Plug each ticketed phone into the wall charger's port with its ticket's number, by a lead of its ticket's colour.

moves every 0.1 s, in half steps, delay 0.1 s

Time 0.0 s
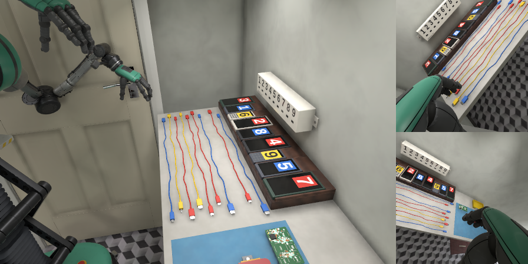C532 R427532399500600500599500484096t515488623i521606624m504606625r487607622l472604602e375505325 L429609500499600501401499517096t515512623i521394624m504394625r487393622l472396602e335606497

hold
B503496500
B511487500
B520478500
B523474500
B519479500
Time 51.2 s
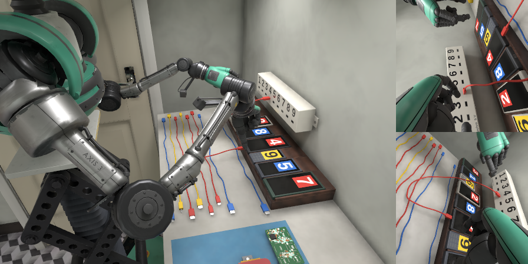C532 R532607410521598493514504599025t515519624i515574625m507543574r490541566l478539559e474586326 L533601482574556537448514584030t516483607i516421611m506456574r490460566l479461559e406600485

R513518436487514469500t500507500i500495500 L466572575505482521500t501491500i501510500e476500502
R513526436487512469500t500504499i500493499m500500499 L469572575507486522500i501511500
R513536436487512469500t500501500i500498500m499500500 L469574575508488524500t500497500i500505500
R512544437489512468500t500504499i500496499 L472572572508490524500t500497500i501505500
R512554437489512468500t501513497i502489497m500500498r500500498l501500498 L476560562506490520500t500502499i501505498m500500499r500500499l500500499
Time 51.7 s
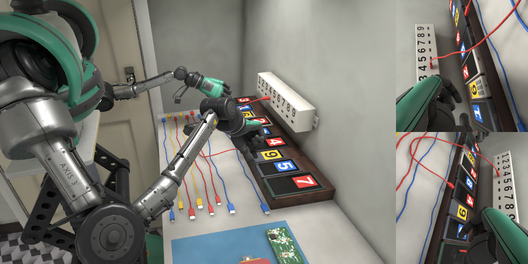C532 R536612393545586478528509596012t515527624i515564625m506543574r490541566l478539559e465585311 L523621502556565551434499575010t518470607i517435608m506456574r490460566l479461559e400600487

R510558439487512469500t500501500i500499500m501500500r499500500l501500500 L481546547505492515500t500503500i500502500m500500501r500500501l500500501
R511552447489512474500i499505501m500500501 L490526526t500499500m500500501r500500501
R507540460492508479500 L498508509t500494498i501506498m500500499r500500499l500500499
R503522479497504489500r500500501 Lt500499500i500500499m500499500r500500499l501500500
Lt500499500i500499500m500500501
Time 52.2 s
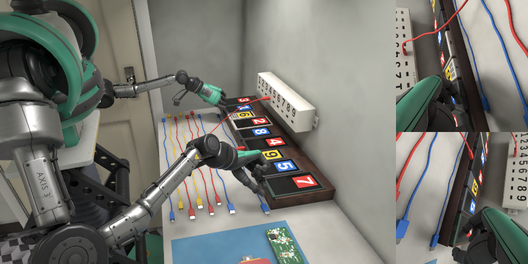C532 R540625378562570466540509591010t515529624i515564625m506543574r490541565l479539559e453585303 L518631513546569556430489571006t517469606i518439608m506457574r490460566l478461560e399599490

Lm500500501r500500501l500500501
hold
R500502500 L500502500
R500518500 L500518500
R500536500 L499536499
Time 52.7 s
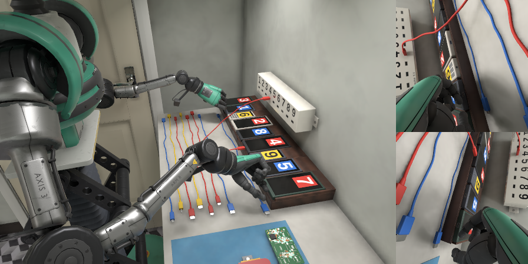C532 R540626377563569465541509591011t515528624i515565625m506544575r490540566l479539559e452586303 L518631513546569556430489571006t517468606i518438607m506456574r490460566l478461560e399599489

R499542501 L497542500e501506487
R500542500 L499552501
R501534501 L502544504502498504500i499497502
R503526503 L500552506i499496503
R504516504 Li499494504
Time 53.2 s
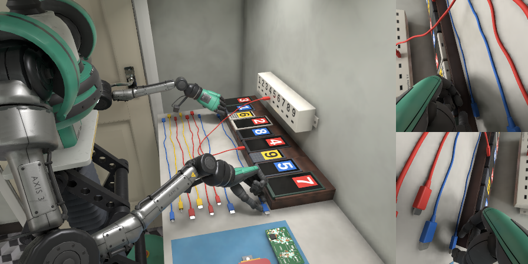C532 R539636376563569465541508591011t515528624i515565625m506544575r490540566l479539559e449588305 L517640512546569555431490571005t518468606i518440607m506457574r490460566l478461560e399599488

L505518510i499497502
R492504500 L496518507
R480504498 L487518505i499497501m499499501
R472504495 L482510502i500499500
R466502493 L472504498
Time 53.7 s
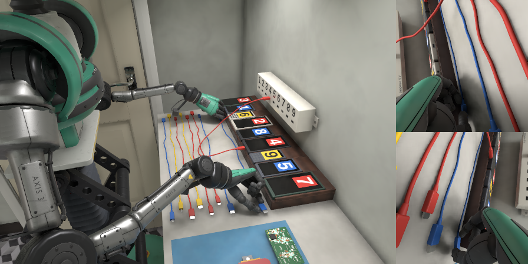C532 R537637376563569465541508591011t515528624i515566625m506544575r490540566l479539559e448589305 L515642512546569556431489571006t517468606i518436608m506456574r490460566l478461560e397600487

R464502491i500499500 L467504494i500501500
R466502493 L470504494i500502500
R479504497 L481504496
R493500499i501498500 L493500499
R504480501497504500500 L501482501499498501500i500502499
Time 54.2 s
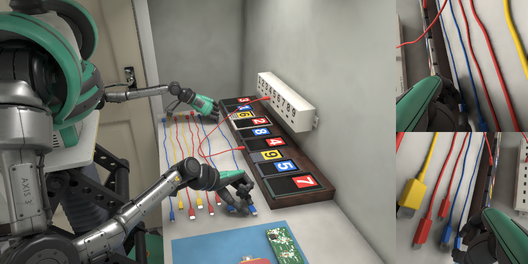C532 R530637375563569465541508591012t515528624i515566625m506544575r490540566l479539559e443587301 L509642511546569556430489571007t518468606i518437608m506456574r490460566l478461560e391599487

R510462501497508500500 L506462503496494502500
R507462504498520496500i500499500 L506462503492482500500e513512477
R504476504497532492500i499500500 L503478500486472501500e518520457
R502484507495536490500 L500488497483466501500
R505488507495538490500 L500490500482466502500
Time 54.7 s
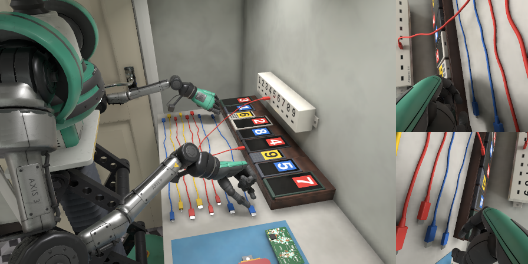C532 R531630375558566453556508582011t515528624i515565626m506543575r490540566l479539559e443591306 L510636512536574557420493560006t518468606i518438608m506456574r490460566l478461560e393601482

R503490506495538493500 L499492501482466502500
R502490507495538493500 L500494500482466502500
R502490507495538490500 L500492500483466501500e520506478
R503490506495538490500 L499492499483466501500e511500502
R503490506495538490500 L499494499482468502500e512498508
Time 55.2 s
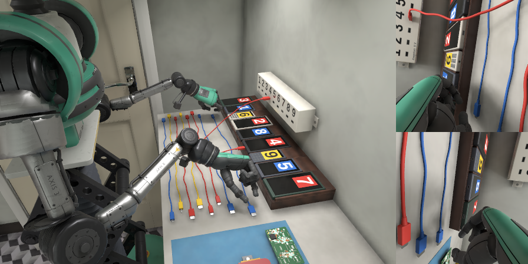C532 R531627376543560433582506557011t515528624i515565626m506543575r490540566l479539559e442601324 L509634511518584552405500533006t518468606i518438608m506456574r490460566l478461560e399605472

R503490506497536492500 L499494501482468502500e516498506
R504490504495536493500 L500494500482466502500e517498502
R504490504495536493500 L500494500482466502500e516498506
R504492504495532493500 L499492501482466502500e517498508
R503494503497524494500 L497494503483468501500e520500499
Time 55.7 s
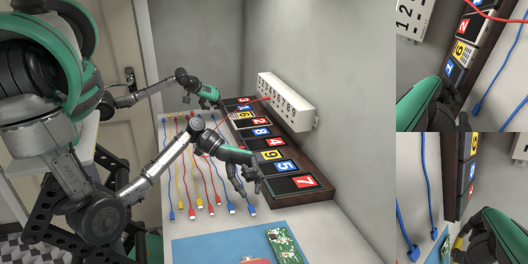C532 R531625376521556420596501526011t515528624i515565626m506543575r490540566l479539559e445604340 L508633511502592540400501502006t518468606i518438608m506456574r490460566l478461560e403604474

R501494501498514496500 L499496501486472501500e516498501
L499496499489478500500e512496511
R500500500 L499498499493488502500
hold
hold
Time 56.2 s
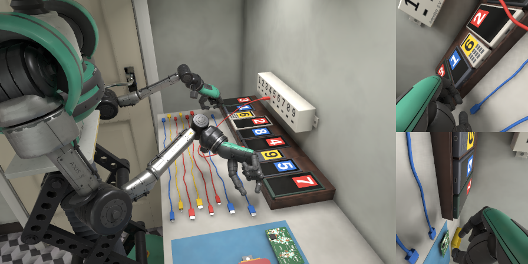C532 R532624377515555418598499518011t515528624i515565626m506543575r490540566l479539559e448604346 L507632511494595530402499482006t518468606i518438608m506456574r490460566l478461560e406604475

L500494503496510502500
L497490506489518506500
L495486509486524509500
L495486509482530511500
L496484510482534511500
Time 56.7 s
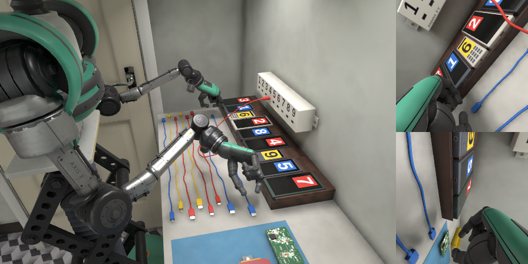C532 R532624377516555418598499518011t515528624i515565626m506543575r490540566l479539559e447604346 L507630512493597523400493496006t518468606i518438608m506456574r490460566l478461560e407602480

L496484510485534511500
L498486509490536507500
L500488508493538505500
L499492507499538501500
L500494506506536497500
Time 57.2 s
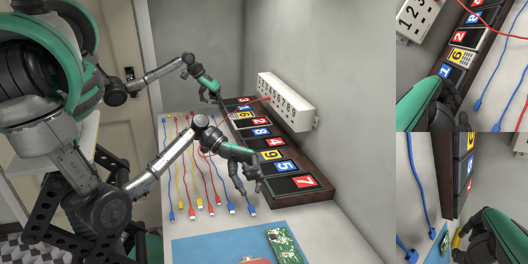C532 R532624377516555418598499518011t515528624i515565626m506543575r490540566l479539559e447604346 L506627514492598516406487530006t518468606i518438608m506456574r490460566l478461560e411597490

L502496504512534492500
L503500503517530488500
L501504501521528486500
L503506500523524484500
L504508501525522482500
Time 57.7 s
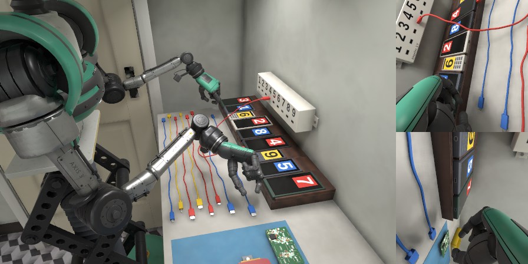C532 R532624377516555418598499518011t515528624i515565626m506543575r490540566l479539559e447604346 L507627515507595530417489555006t518468606i518438608m506456574r490460566l478461560e409595494

L503510500525520479500
L504510498526518478500
L504512498526516478500
L504512498526514478500e465508484
L503512500525514479500e467508483
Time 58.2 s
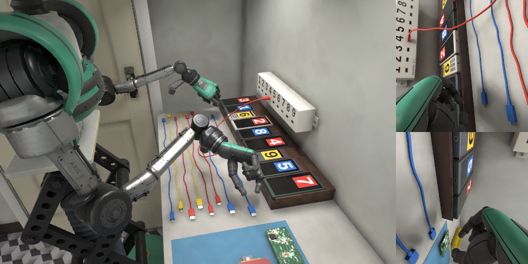C532 R532624377516555418598499518011t515528624i515565626m506543575r490540566l479539559e447604346 L510629516531582548426490566006t518468606i518438608m506456574r490460566l478461560e399597493

L504510498522512482500
L503510500518510487500
L501506501511506491500
L500502500
hold
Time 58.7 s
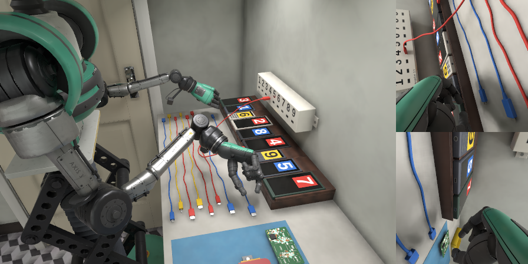C532 R532624377516555418598499518011t515528624i515565626m506543575r490540566l479539559e447604346 L511631516545569556430488571006t518468606i518438608m506456574r490460566l478461560e393598490

hold
L500516500
L500534500
L500542500
L500540500
L500532500
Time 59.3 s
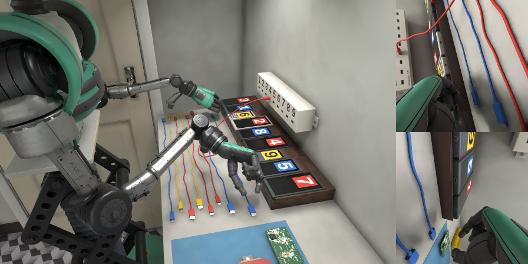C532 R532624377516555418598499518011t515528624i515565626m506543575r490540566l479539559e447604346 L511637516546569556430488571006t518468606i518438608m506456574r490460566l478461560e393598489

L499522499
L499512499
hold
L494500497
L489498498
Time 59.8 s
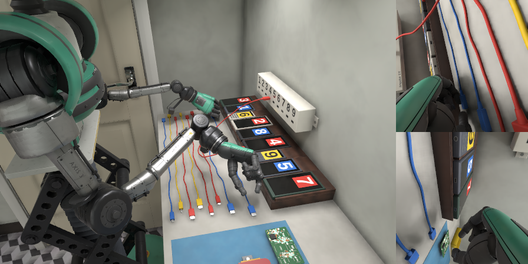C532 R532624377516555418598499518011t515528624i515565626m506543575r490540566l479539559e447604346 L511642516546569556430488571006t518468606i518438608m506456574r490460566l478461560e393599489

L490498499
L497496500
L504478501497496500500
L507462501494490500500
L507466498490480502500
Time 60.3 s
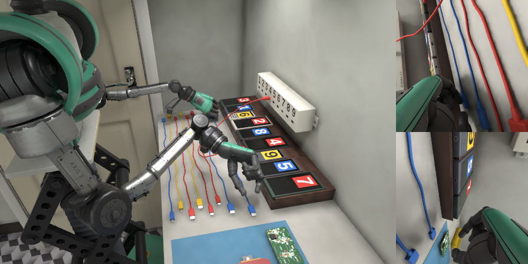C532 R532624377516555418598499518011t515528624i515565626m506543575r490540566l479539559e447604346 L509640516545569556430489570006t518468606i518438608m506456574r490460566l478461560e391599489

L503480494485472502500e521520457
L500490494483468501500
L500492494483466501500
L500492494482466502500
L498492496482466502500
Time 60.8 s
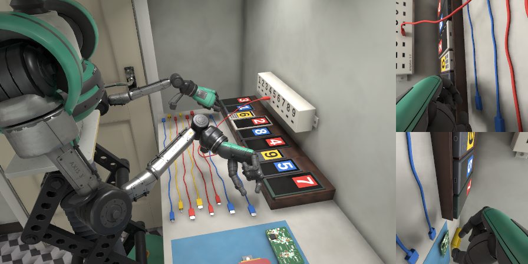C532 R532624377516555418598499518011t515528624i515565626m506543575r490540566l479539559e447604346 L510635515530577556415496552006t518468606i518438608m506456574r490460566l478461560e396603479

L498494496482466502500e519508477
L500494494483466501500e517504488
L500492494483466501500e514500499
L500492494482466502500e513498509
L498494496482466502500e515496511
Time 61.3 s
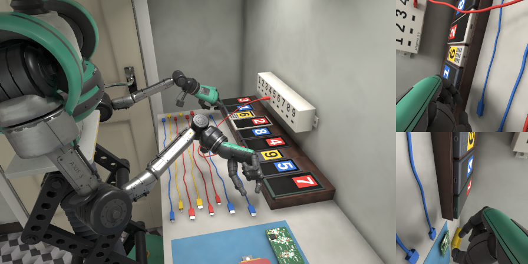C532 R532624377516555418598499518011t515528624i515565626m506543575r490540566l479539559e447604346 L509634513512586549403501523006t518468606i518438608m506456574r490460566l478461560e401605473

L499494499482466502500
L500494497482466502500e520498499
L498496496483468503500e517498505
L497494497487474502500e512498511
L498496496489480500500e508496512
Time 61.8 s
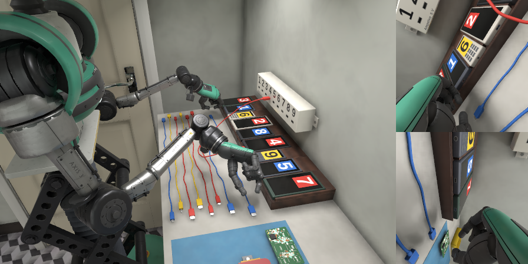C532 R532624377516555418598499518011t515528624i515565626m506543575r490540566l479539559e447604346 L508633512497593535400500491006t518468606i518438608m506456574r490460566l478461560e405604474

L500496497494488500500
L500498500
hold
hold
R503522500 L501506499491496498500t500499500i500502500
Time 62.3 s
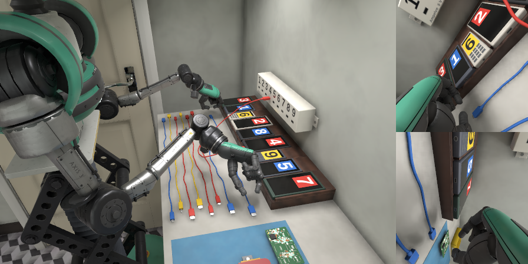C532 R532624377516555418598499518011t515528624i515565626m506543575r490540566l479539559e447604346 L507632511493595530402499481006t518468606i518438608m506456574r490460566l478461560e407604475

R506544500 L501514496483494495500t500498499i500503499m500500499r500500499l501500499
R506554500 L501522493476490494500t500499500i500501500m501500500r500500499
R506552503 L501526493473488494500t500497499i500503499m500500499e496500504
R504544501e513496498 L501528493471488493500t500500501i500500501m500500501r500500501e491496516
R500532500e521494489 L500528494474490493500r500500501e492498509
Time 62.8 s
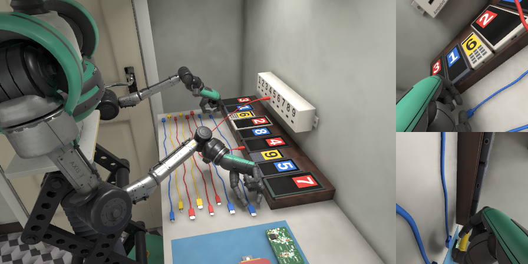C532 R533636377515554417598499518011t515528624i515565626m506543575r490540566l479539559e447604347 L508637509496599512404499474003t518466606i518440607m506457573r490460565l479461559e407604475

R496518499e512496490 L501528496483494495500i500499500
R491510498 L500528497491498498500
L500520497
L497514497
hold
